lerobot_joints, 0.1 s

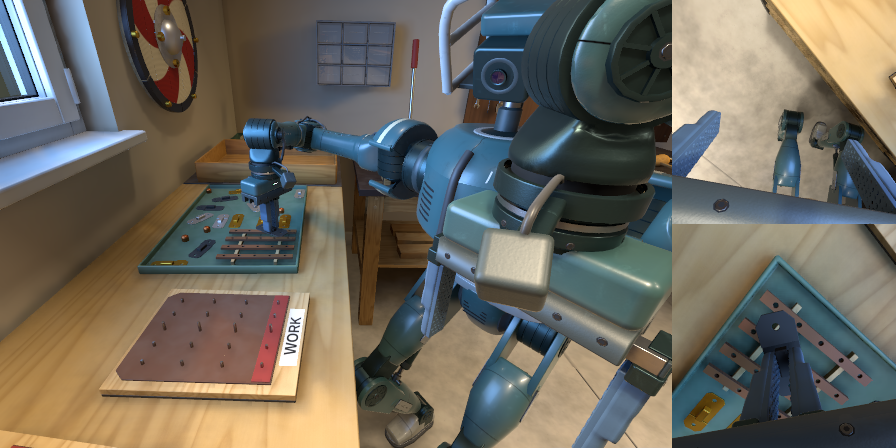R joints 85 81 -71 126 -82 102 -64, 335 -335 96, -1 0 -100, 94 35 -1, 11. L joints 142 47 -119 99 -55 97 -134, 415 243 250, 0 0 -100, 0 -100 0, 110. Torso joints 244. Base. Camera 613 307 455, -52 -72 -46, -82 58 2
{"right_j1.pos": 85.1, "right_j2.pos": 80.6, "right_j3.pos": -71.0, "right_j4.pos": 125.8, "right_j5.pos": -81.5, "right_j6.pos": 102.3, "right_j7.pos": -64.3, "right_grip.pos": 10, "left_j1.pos": 142.4, "left_j2.pos": 46.8, "left_j3.pos": -119.0, "left_j4.pos": 99.3, "left_j5.pos": -55.1, "left_j6.pos": 96.7, "left_j7.pos": -134.4, "left_grip.pos": 100, "t1.pos": 244.3, "forward.pos": 0.0, "left.pos": 0.0, "turn_left.pos": 0.0}

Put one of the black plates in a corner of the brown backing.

{"right_j1.pos": 86.9, "right_j2.pos": 69.8, "right_j3.pos": -73.2, "right_j4.pos": 123.0, "right_j5.pos": -83.0, "right_j6.pos": 102.2, "right_j7.pos": -65.9, "right_grip.pos": 0, "left_j1.pos": 142.3, "left_j2.pos": 46.9, "left_j3.pos": -119.1, "left_j4.pos": 99.4, "left_j5.pos": -55.1, "left_j6.pos": 96.6, "left_j7.pos": -134.4, "left_grip.pos": 100, "t1.pos": 245.1, "forward.pos": -0.1, "left.pos": -0.1, "turn_left.pos": 0.0}
